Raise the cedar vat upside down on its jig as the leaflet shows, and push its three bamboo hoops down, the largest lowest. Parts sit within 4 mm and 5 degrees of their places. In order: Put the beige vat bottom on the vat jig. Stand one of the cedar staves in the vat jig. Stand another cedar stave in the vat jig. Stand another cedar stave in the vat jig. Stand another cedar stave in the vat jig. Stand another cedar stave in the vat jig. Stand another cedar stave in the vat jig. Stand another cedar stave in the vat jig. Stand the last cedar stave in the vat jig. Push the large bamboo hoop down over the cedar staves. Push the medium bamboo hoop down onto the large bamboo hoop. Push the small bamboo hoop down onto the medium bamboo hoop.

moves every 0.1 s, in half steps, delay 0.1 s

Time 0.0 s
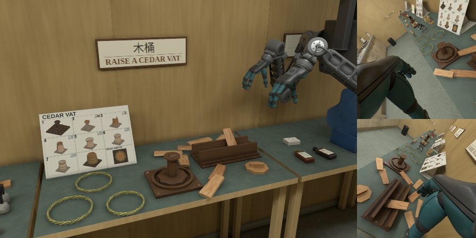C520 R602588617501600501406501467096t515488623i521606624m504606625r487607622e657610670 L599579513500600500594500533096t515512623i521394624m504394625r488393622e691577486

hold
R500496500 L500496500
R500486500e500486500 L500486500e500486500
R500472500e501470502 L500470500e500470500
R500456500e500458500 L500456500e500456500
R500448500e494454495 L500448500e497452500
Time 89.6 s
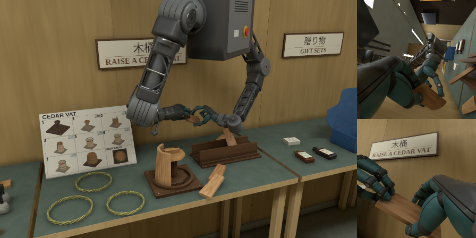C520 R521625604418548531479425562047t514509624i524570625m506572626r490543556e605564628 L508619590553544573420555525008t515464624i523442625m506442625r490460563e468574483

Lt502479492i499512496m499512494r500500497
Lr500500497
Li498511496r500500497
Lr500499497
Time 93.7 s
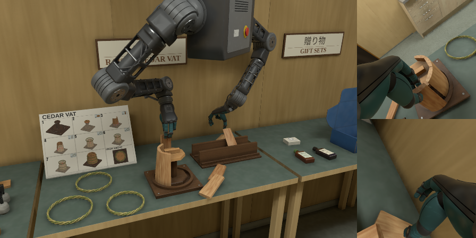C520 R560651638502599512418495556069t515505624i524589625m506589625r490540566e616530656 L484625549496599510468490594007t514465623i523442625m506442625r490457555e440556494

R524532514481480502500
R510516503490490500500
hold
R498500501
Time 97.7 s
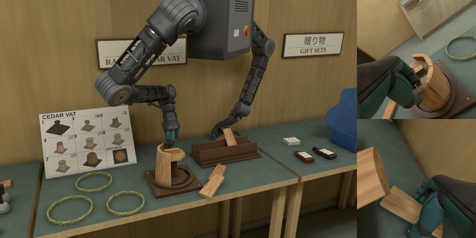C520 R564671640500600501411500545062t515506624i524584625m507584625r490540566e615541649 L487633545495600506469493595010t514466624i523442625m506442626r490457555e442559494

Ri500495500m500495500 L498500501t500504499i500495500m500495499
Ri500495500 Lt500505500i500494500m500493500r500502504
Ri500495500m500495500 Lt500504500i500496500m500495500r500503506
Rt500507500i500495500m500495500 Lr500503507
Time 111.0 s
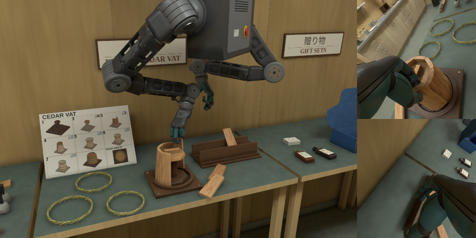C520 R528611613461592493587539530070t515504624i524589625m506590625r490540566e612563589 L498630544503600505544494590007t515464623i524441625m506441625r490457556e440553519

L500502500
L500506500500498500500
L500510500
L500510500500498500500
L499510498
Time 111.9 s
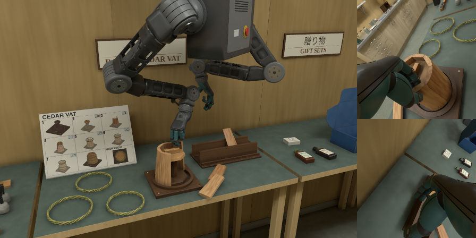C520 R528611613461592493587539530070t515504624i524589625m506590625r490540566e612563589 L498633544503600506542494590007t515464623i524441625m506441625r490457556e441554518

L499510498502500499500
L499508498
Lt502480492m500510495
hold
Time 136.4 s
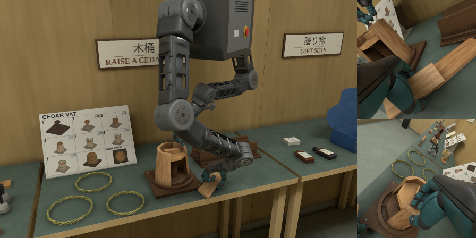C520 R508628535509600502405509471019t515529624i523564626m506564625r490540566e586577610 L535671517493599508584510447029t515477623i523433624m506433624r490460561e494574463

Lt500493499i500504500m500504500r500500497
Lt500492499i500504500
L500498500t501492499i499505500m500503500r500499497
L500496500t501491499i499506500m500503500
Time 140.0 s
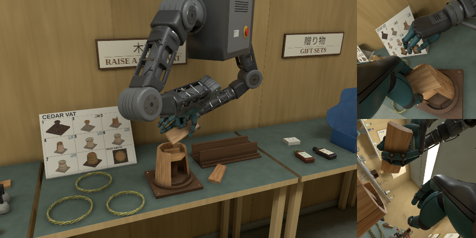C520 R480620554427540445499419442026t515526625i523567626m506568625r490540566e587577615 L501614527502598482587490453005t515465623i523447624m506444625r490457556e468559450

R458508527489472544500 L380502537484496495500e446484521
R463506524489474539500 L380512537484496495500e450486523
R472504516490480530500 L381524536484496495500e455490527
R481502512496486521500 L386534535484496495500m500508496e460494531
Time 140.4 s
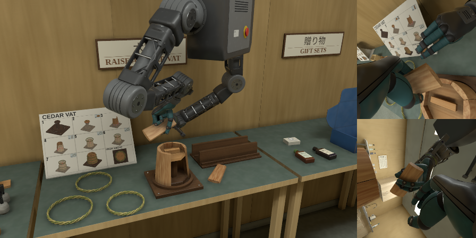C520 R472621559430514430533419451026t515526625i523567626m506568625r490540566e566580615 L474617535507595470588480458005t515465623i523447624m506444625r489457556e457556454

R492502506 L394542533485496497500e468500534
R497500502500498503500 L406546529486496495500e474502535
L431540522489498496500
L455528514493498498500
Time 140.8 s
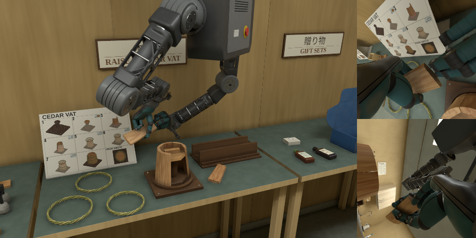C520 R471621559431511429536420452026t515526625i523567626m506568625r490540566e562580615 L457625540511591461588473462004t515465623i523447624m507445624r489457556e452556461

L479514506
hold
hold
L500500500
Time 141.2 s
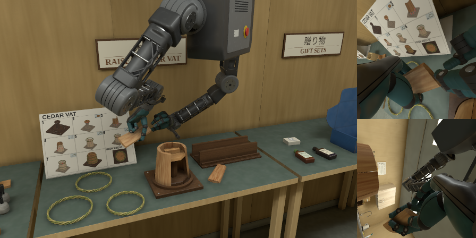C520 R471621559431512429536420452026t515526625i523567626m506568625r490540566e562580615 L455626540511591461589473463004t515465623i523447624m507445624r489457556e451557462

hold
R496498498503500498500
R488496494506500495500
R480494487508500494500
R475496481507500492500
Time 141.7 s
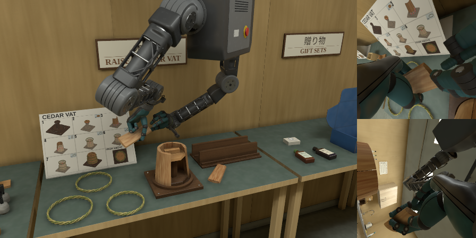C520 R468620557431517429533421449026t515526625i523567626m506568625r490540566e562580616 L455626540511591461589473463004t515465623i523447624m507445624r489457556e451557462

R474498480t500505500i500495500m500496501
R479502483503502498500m500496501
R489504489t500502500i500498500m500499500
R496502495t500508498i500496499m500497498r500500499
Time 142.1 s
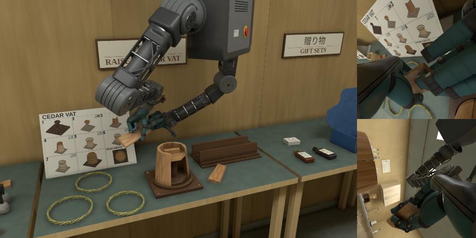C520 R465620554431519430531421447018t515530625i523563626m506565626r490540566e559580614 L456626540511591461589473463004t515465623i523447624m507445624r489457556e451557462

Rt500501500i500499500m500498500r500500501
Rm500498500r500500501
Rt500502500i500495500m500496500
Rt500505500m500495500
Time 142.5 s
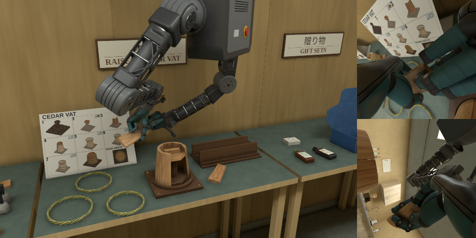C520 R465620554431519430531421447013t515533624i523561626m506562625r490540566e559580614 L456626540511591461589473463004t516465623i523447624m507445624r489457556e451557462

Ri500499500m500495500 Lt501493498i500501500m499508496
Rt500503499i500497499m500499499
Rt501512495i499492497m500495497r500500497
Rt502520492i498487495m500491495
Rt502522491i497487495m499490495r500500497
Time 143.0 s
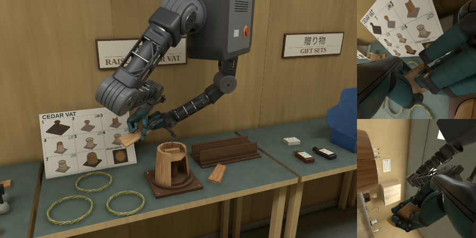C520 R465620554431519430531421447007t515536624i524559625m506559625r490540564e559580614 L456626540511591461589473463004t516465623i523446624m507446624r489457555e451557462

Ri497487495m499490495r500500497
Rr500500497
R500500500r500500497
Rr500500497
Lt500495499m499505498
Ri498486495r500501497 Lt500498500i500501500m500502499
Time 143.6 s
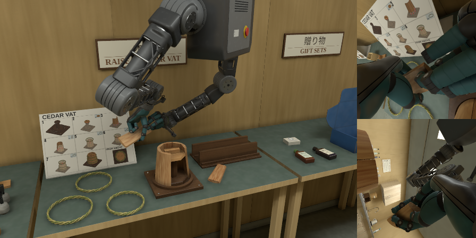C520 R465620554431519430531421447007t515536624i523559625m506559625r490540559e559580614 L456626540511591461589473463004t515465623i523446624m507445624r489457555e451557462

Lt500501500i500499500m500499500
Lt500503500i500497500m500497500
Ri498487495r500501499 Lt500505500i500495500m500495500
Lt500513500i501488500m500486499r501503503
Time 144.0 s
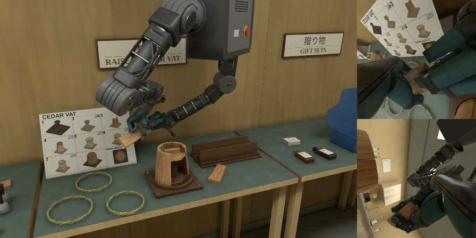C520 R465620554431519430531421447007t515536624i523558626m506559625r490541557e559580614 L455626540511591461589473463011t515468624i523443624m507442625r489457556e451557462

Lt500509500i501484500m500483499r501503507
Rr500501499 Lt500506501i500488501m499490501r500502508
Li500495501
Lm499501501r500500503
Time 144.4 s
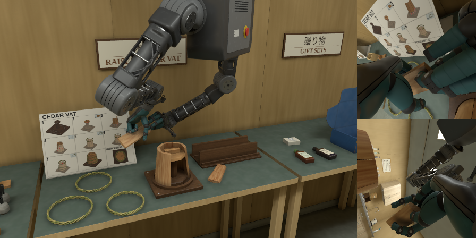C520 R465620554431519430531421447007t515536624i523559626m506559625r490543555e559580614 L455626540511591461589473463035t515478625i524428625m506427625r490460564e451557462

Lt500504500i500497500m500497500r500500502
L500492503i500496500m500497500
L499482508
L497466515
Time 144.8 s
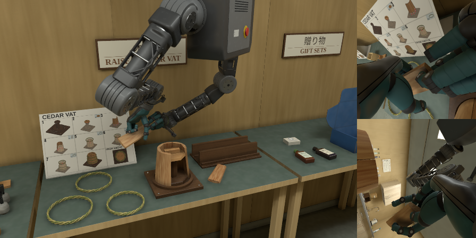C520 R465620554431519430531421447007t515536624i523559626m506559625r490543555e559580614 L455625541511591461589473463041t515481624i524425625m506425625r490460566e451557462

L493456520
L491448522
R500500503499500498500 L493448523t500505500i500495500m500495500
R501500517501502492500 L495458519t500514500i500486500m500485499
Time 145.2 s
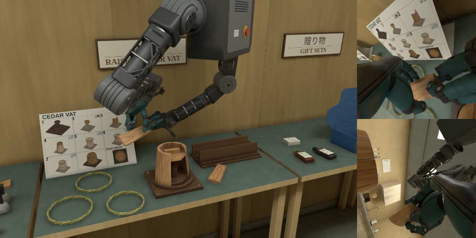C520 R465620554431519430531421448007t515536624i523558625m506559624r490543555e559580614 L454615545511591461589473463045t515483624i524424625m506422626r490460566e449557465

R504500538501504482500 L495470514m500484499
R518500569503510468500 L497478510m500492500
R535500592503514455500 L497480510m500499500
R560502600503518445500t504522491 L500486507m500503500
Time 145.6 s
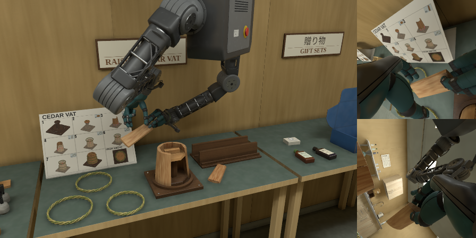C520 R470621569434538436506417444007t515536624i523558625m506559624r490543555e569578623 L453609548511591461589473463071t515495624i524411625m506409625r490460566e448557468

R579502593502518443500 Lm500502500
R598502578502518443500
R610500564502518443500
R619500540503518442500
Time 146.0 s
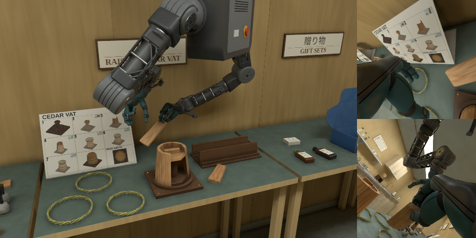C520 R490622584447564444466424445007t515536624i523558625m506559624r490543555e593567638 L453609548511591461589473463070t515496624i524411625m506411625r490460566e448557468

R621500520503518442500
R619494497503522445500
R613486476503526448500
R604474448504534456500
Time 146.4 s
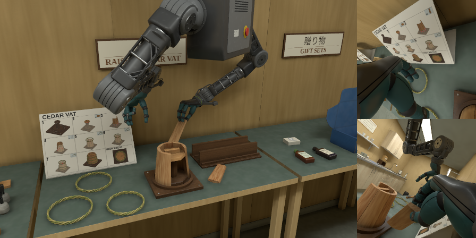C520 R515621583467582453432445451007t515536624i523558625m506559624r490543555e609547649 L453609548512591461589473463070t515496624i524411625m506411625r490460566e448557468

R590466430509540463500
R579468406510546467500
R565474394513550467500e577488403
R547484381513552467500e571512359
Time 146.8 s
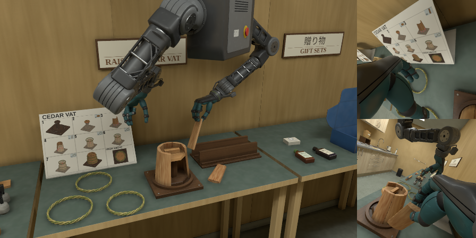C520 R529616567474591466412464470007t515536624i523558625m506559624r490543555e624538640 L453609548512591461589473463070t515496624i524411625m506411625r490460566e448557468

R528490375514550469500e549528341
R503498369514550469500e516552337
R480502369512550470500e476574341
R452510378512550470500e436592345
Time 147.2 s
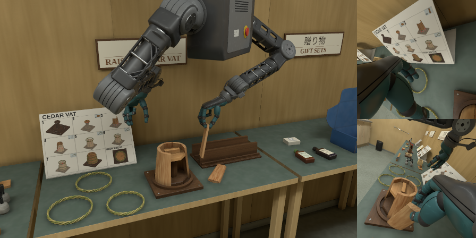C520 R531615542486597483401486502007t515536624i523558625m506559624r490543555e628548608 L454609548511591461589473463070t515496624i524411625m506411625r490460566e448557468

R433520393511548469500e406592348
R415532416512546470500e396568345
R412540442511544471500e398536351
R430538465509534478500e418516387
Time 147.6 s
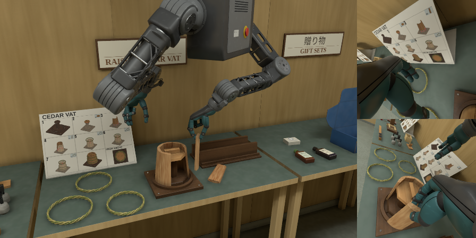C520 R515623523504600494407506537007t515536624i523558625m506559624r490543555e609562577 L453609548511591461589473463070t515496624i524411625m506411625r490460566e448557468

R452530484505522484500e436514440
R479518499504512492500e464512480
R491506502
R500502500500500500500
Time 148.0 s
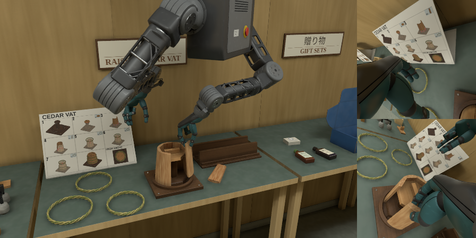C520 R510626522509600496411510544007t515536624i523558625m506559624r490543555e600564569 L453609548511591461589473463070t515496624i524411625m506411625r490460566e448557468

hold
hold
R494504502498500501500
R488508504
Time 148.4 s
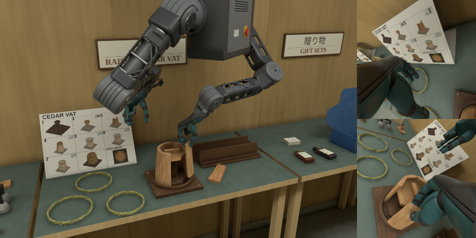C520 R510626522508600495411510544007t515536624i523558625m506559624r490543555e600564569 L453609548511591461589473463070t515496624i524411625m506411625r490460566e448557468

R482514503498498504500
R482516503
R487516503e487514510
R493510500e487514513
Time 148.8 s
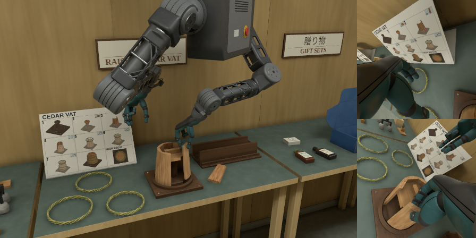C520 R507629523507600495410509543007t515536624i523558625m506559624r490543555e597566570 L453609548511591461589473463070t515496624i524411625m506411625r490460566e448557468

R500506500
hold
hold
hold
R500502500
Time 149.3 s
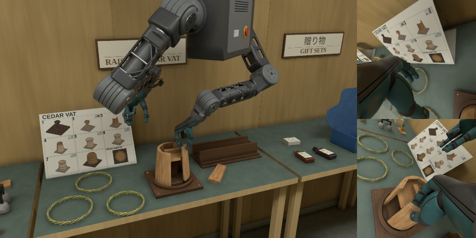C520 R507630523507600495410509543007t515536624i523558625m506559624r490543555e596567572 L453609548511591461589473463070t515496624i524411625m506411625r490460566e448557468

R500506500
R498508501
R498508501
R498510501
